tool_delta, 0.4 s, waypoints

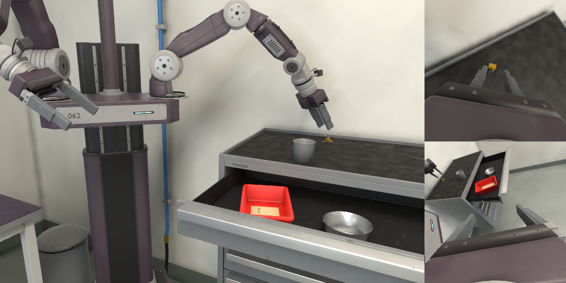R -316 129 746, 79 61 -6, -16 12 -98, 110. L 417 227 1147, 52 84 15, 32 -4 -95, 42. Camera 403, 0 25 97, 100 0 0

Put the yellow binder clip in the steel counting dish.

R500500500500500500500 L505491507502502504500
